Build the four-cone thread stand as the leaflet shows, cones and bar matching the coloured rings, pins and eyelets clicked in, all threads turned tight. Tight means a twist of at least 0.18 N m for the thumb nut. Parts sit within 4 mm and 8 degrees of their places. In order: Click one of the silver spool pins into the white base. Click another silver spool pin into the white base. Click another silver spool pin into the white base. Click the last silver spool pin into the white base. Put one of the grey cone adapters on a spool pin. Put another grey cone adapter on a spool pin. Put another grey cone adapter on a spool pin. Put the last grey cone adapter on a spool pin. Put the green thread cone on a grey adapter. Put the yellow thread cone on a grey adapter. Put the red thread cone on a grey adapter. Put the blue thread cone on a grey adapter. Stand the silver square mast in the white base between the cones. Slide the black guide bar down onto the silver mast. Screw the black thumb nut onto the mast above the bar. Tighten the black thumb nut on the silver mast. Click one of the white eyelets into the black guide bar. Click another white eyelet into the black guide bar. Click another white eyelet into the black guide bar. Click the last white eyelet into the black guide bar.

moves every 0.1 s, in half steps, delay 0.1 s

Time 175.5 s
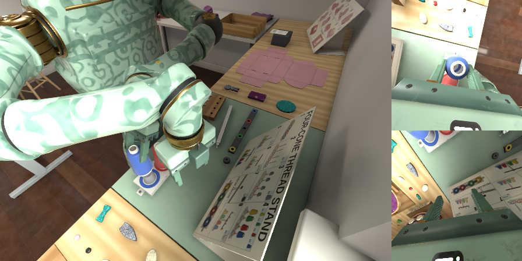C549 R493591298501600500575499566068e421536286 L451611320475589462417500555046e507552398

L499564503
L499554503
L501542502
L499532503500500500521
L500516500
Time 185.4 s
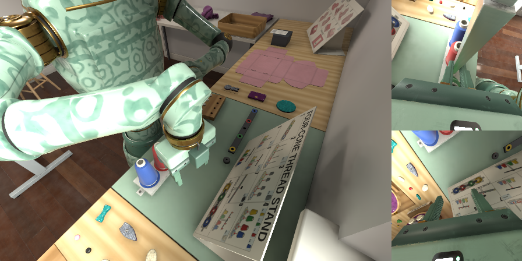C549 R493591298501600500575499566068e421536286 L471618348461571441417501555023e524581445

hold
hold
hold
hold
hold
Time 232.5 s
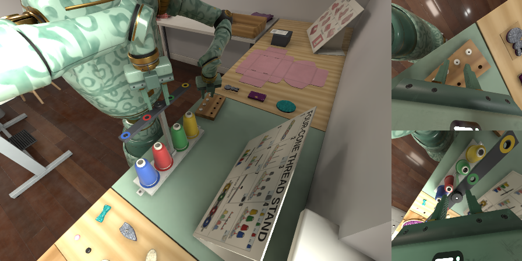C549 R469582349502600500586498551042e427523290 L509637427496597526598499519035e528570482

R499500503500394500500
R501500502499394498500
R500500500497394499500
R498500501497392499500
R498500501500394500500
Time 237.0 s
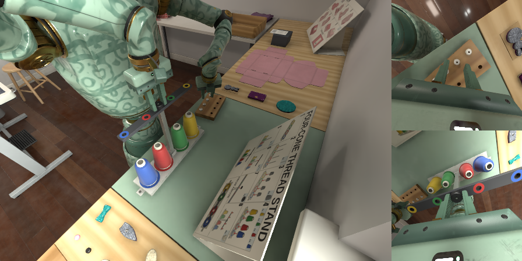C549 R469582349501600501419502442027e425491304 L509637427496597526598499519035e529570482

R501498502502542499500
hold
hold
hold
R500498500500520500500
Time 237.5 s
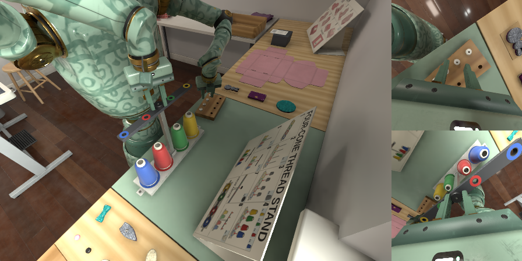C549 R469582349501600501410502457027e424489305 L509637427496597526598499519035e529570482

R500498500500540500500
R501498502500548500500
R499498503500544500500
R500498500500528500500
R500498500
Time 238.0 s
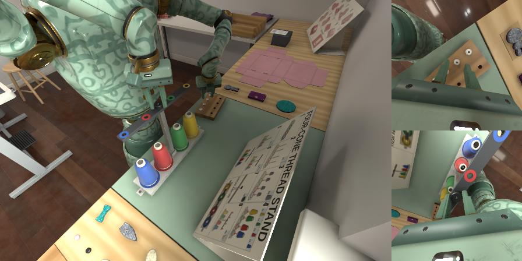C549 R469582349501600501401501489027e425485309 L509637427496597526598499519035e529570482

hold
hold
R500498500499500498500 L501512504
R500498500499498498500 L500524506500498500500
R500498500499494498500 L499528509
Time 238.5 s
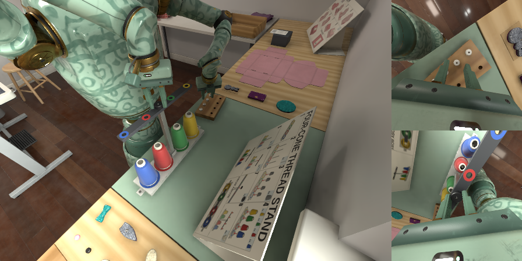C549 R469582349501600501401501490026e425485309 L509639428496597526598499519035e528571483

R500498500499492498500 L498522507
L499512504
hold
hold
R500498500500500500516 L500498500500500500464
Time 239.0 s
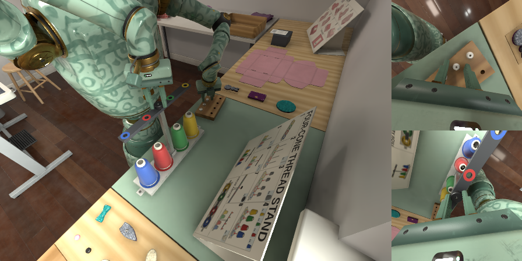C549 R469582349501600501401501486026e424485309 L509643429496597526598499519035e527572483

hold
hold
R498498501499500498500 L498500501
R498496501 L498496501
R497482497 L498478501
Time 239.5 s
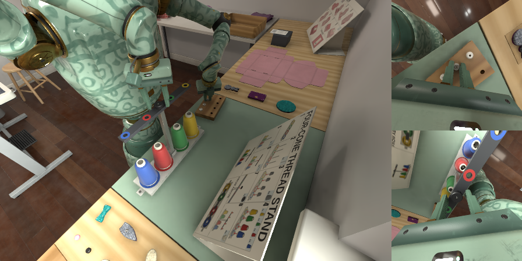C549 R469582349502600501401502486042e424485309 L509642429496597526598499519014e527572483

R491466490 L500456500
R469466470e441506467 L501440491502494499500
R447476448e415528439 L498428482502486499500
R433488431e399552428 L494416470502482499500
R430496426e388570427 L493408465501480502500
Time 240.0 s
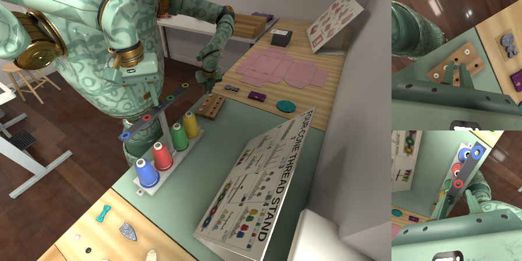C549 R460575338502600501401503486042e406490298 L509625425494597525596498528014e532563480

R427500425e383584439 L491408459501480502500
R430504426500500500500e382596454 L486410452502480499500
R430508426e381604470 L481414447502478499500
R429512424e388610486 L478418444501478502500
R427514425e394612503 L474420439501480502500
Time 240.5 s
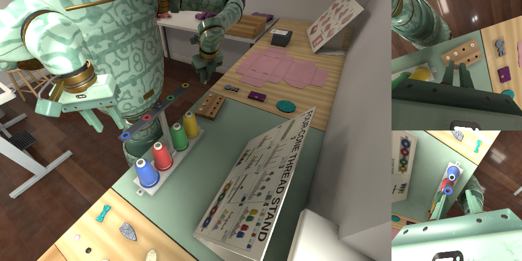C549 R440576317503600502401503487042e373517286 L504601411489597523589499546014e538548466

R430518426e403604517 L471424436500480500500
R430524426498498501500 L467430431500478500500
R430528426 L464436428500478500500
R433536429 L461440426500478500500
R441544437 L459444425498480501500
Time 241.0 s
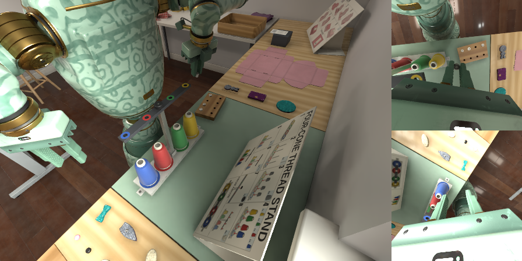C549 R422583298504600502401504486042e349543296 L495582392484597521578499563014e538532444

R458544457 L457450421498480501500
R477540476 L454458418498480501500
R491524490 L452468417498478501500
L452476417498478501500
L453496421498480501500
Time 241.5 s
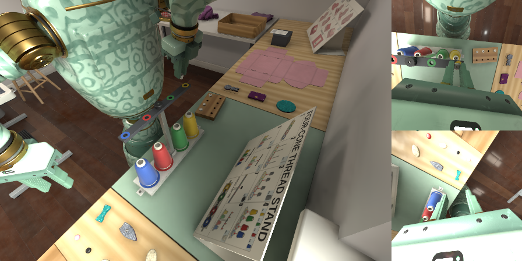C549 R416591291503600501401503486042e344549301 L482571370480597517564500577014e529522423

L456516430498482501500
R500500500 L473530456498488501500
L490534482497492499500
L499526496
L500514500
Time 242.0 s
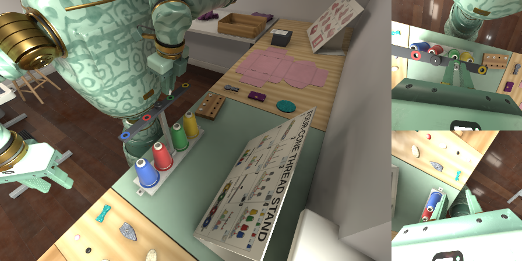C549 R416591291502600501401503486042e344549300 L476577359479597514555500583014e524526414

hold
hold
hold
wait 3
L501500502
hold
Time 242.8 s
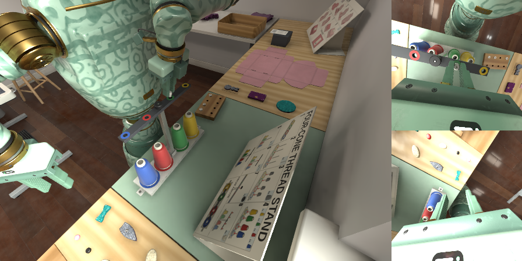C549 R416592291503600501401503486042e344549300 L476578359479597514556500583014e524527414

hold
hold
L500504500
L500508500501502502500
L501512502
L501514502
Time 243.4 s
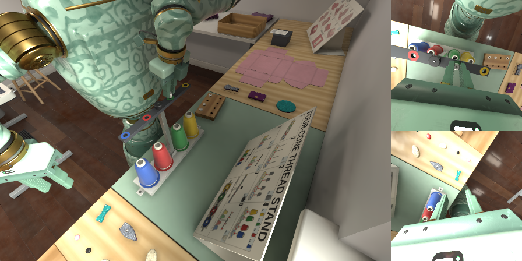C549 R416592291503600501401503486042e344549300 L476580359478596514556501583014e524528414

L498516501
L496516501
L499518503
L499524503
L498524501
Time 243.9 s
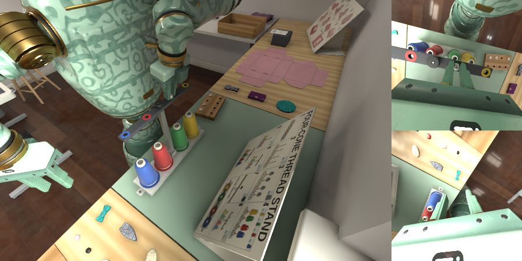C549 R416591291503600501401503486042e344549301 L476582360478596514556501583015e524530414

hold
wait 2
L497516499
L499508498
L499502498
L500498500
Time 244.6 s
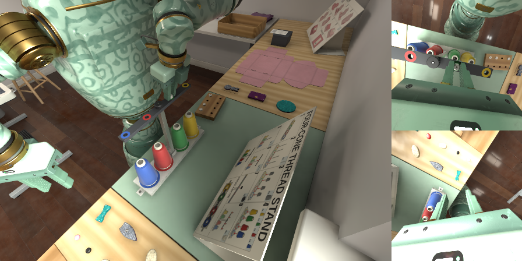C549 R416592291503600501401503486042e344549300 L476582359478596514556501583014e524530414

hold
L501496502500500500516
hold
L500498500
hold
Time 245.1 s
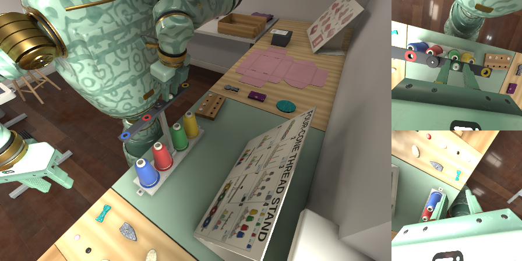C549 R416591291503600501401503486042e344549300 L476581359478596514556500583030e524529414

hold
hold
hold
L504478505500502500500
L511456513500504500500
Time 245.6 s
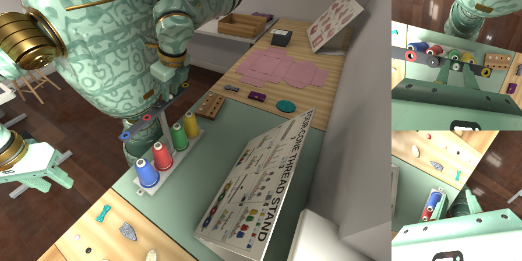C549 R416592291503600501401503486042e344549300 L477580359478596515557500582030e524528414

L524456542499508498500
L538472576500514500500
L546494594500516500500
L547516598500516500500
L544532597503516501500
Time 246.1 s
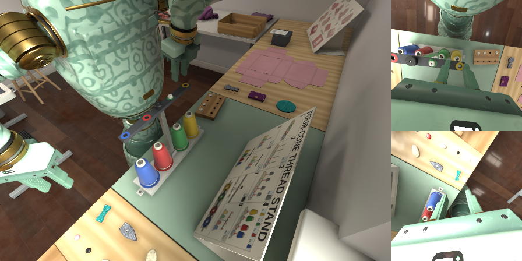C549 R416591291503600501401503486042e344549301 L487575379481597516566501575030e534525432

L543544593503516501505
L542556589502518499500
L540564584502518499500
L536574579502516499500e510566581
L531580570500516500500
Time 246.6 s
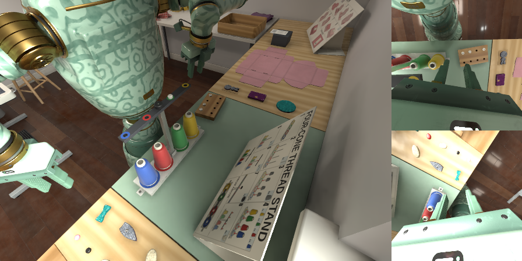C549 R416591291503600501401503486042e344549301 L498591402483597519577500564035e539539456

L528586560500516500500
L524592553502516499500
L520596542499516498500
L514600531499516498500
L509604522500516500500
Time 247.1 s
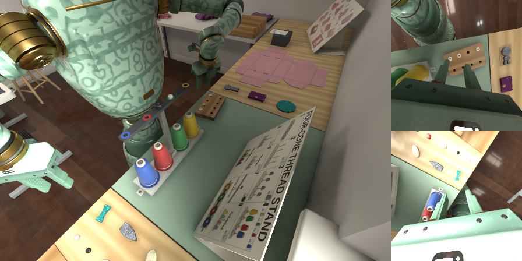C549 R416591291503600501401503486042e344549301 L504617416487597522586500552035e536558471

L507602515500516500500
L503580510499512498500
L500552506497506499500
L499528503
L498512501
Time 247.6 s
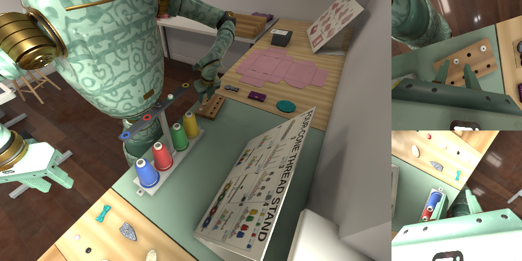C549 R416591291503600501401503486042e344549300 L505636419489597524590500544035e531570474

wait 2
L500500500
hold
L500502500
L499512503
L496524508
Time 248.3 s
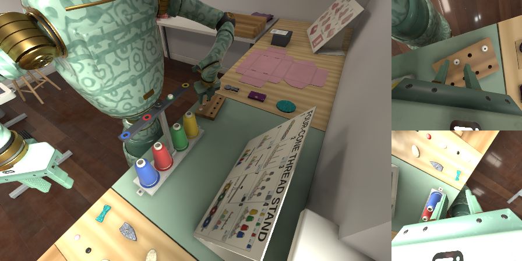C549 R416591291503600501401503486042e344549300 L505637418489597523590500544035e530571474

L496528508501500497500
L497524505
L497514503
hold
hold
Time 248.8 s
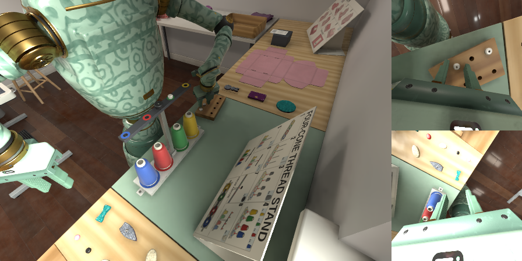C549 R416591291503600501401503486042e344549300 L504643420490597524590498544035e529573474

L501498502500500500465
hold
hold
hold
L500496500
L500476500
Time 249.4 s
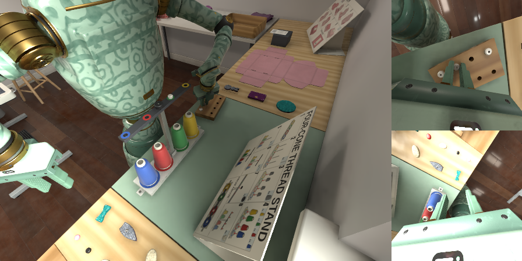C549 R416591291503600501401503486042e344549300 L504643420490597524590498544014e529573474

L498452501
L497428497500494500500
L498410492500486500500
L494400483501482502500
L489398472501480502500
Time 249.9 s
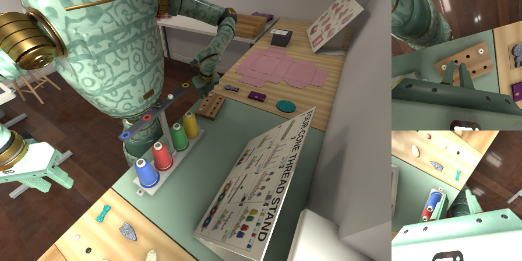C549 R416591291503600501401503486042e344549300 L504625418489597522587499550014e534561473

L483398461503480501500
L481402454503480501500
L478406446500480500500
L476410439500480500500
L474414433501480502500e502442428
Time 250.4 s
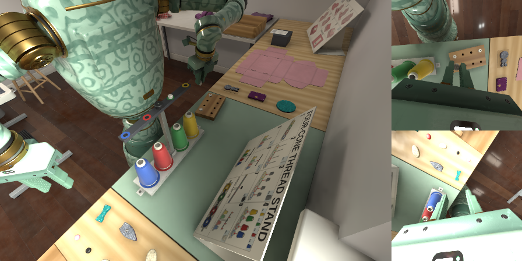C549 R416591291502600501401503486042e344549300 L499598406484597519576499565014e539543458

L474420427501480502500
L473428423500480500500
L469436420498480501500
L468448416498480501500
L471466423498482501500
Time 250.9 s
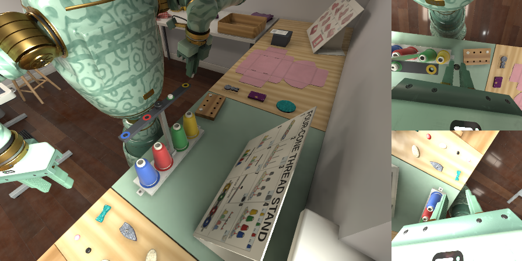C549 R416591291502600501401503486042e344549300 L491578385480597516562500578014e536528437

L479492450498488501500
L491514478
L498520494498498501500
L499512498
hold
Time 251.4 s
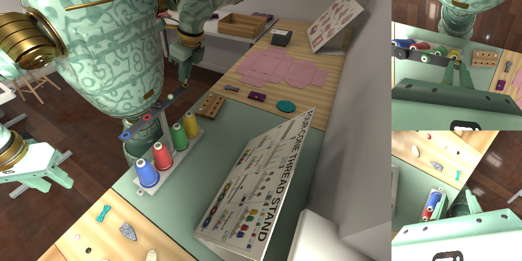C549 R416591291502600501401503486042e344549300 L487578375478597514556501583014e533529431

hold
hold
hold
L500504500
L498508501
L499514503
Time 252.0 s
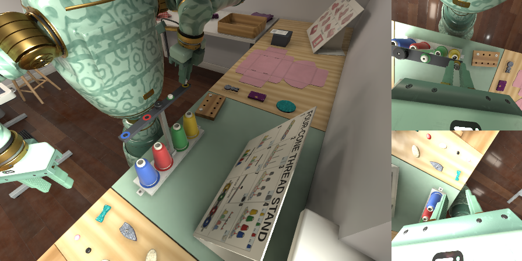C549 R416591291503600501401503486042e344549300 L487579375478597514556501583014e533530431

L501516502499500498500
L500518500
L498518501
L496520501
L496524499
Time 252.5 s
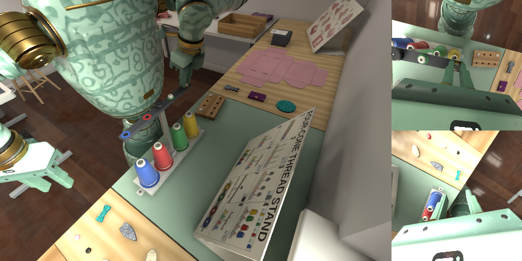C549 R416591291503600501401503486042e344549300 L488582376479597514556500583014e534532431

L495524497
hold
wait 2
L494514496
L494506496
L494500496
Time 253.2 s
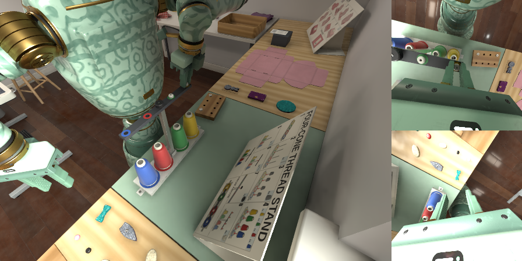C549 R416591291502600501401503486042e344549301 L488582376480597514556500583014e534532431

L495496497
L496496499
L498498501500500500516
hold
hold
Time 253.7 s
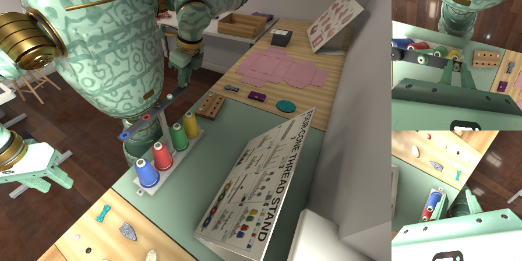C549 R416591291503600501401503486042e344549300 L487582375479597514556500583030e534531431

hold
hold
hold
hold
hold
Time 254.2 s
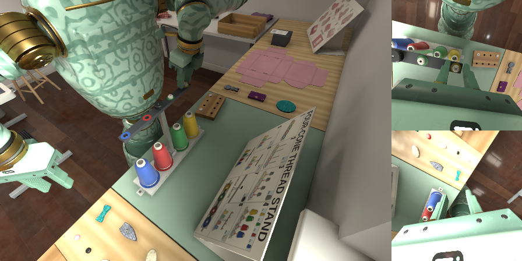C549 R416591291503600501401503486042e344549300 L487582375479597514556500583030e534531431

L502488499
L503478497500500500470
L496482501
L490492508
L492496507
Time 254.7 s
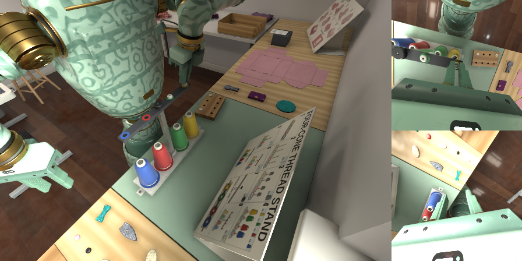C549 R416591291503600501401503486042e344549300 L487578375479597514556500583000e533529431

L497500503
L498506501
L500514500
L501516502
L499518503
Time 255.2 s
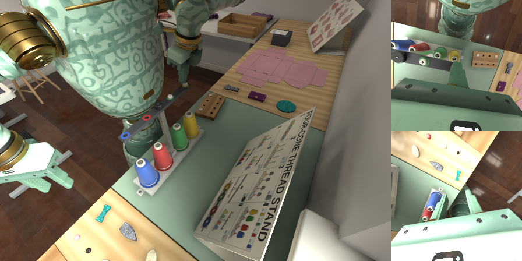C549 R416591291503600501401503486042e344549300 L486580376479597514556500583000e533530431

L499522503
R500500500 L499526503
hold
hold
hold
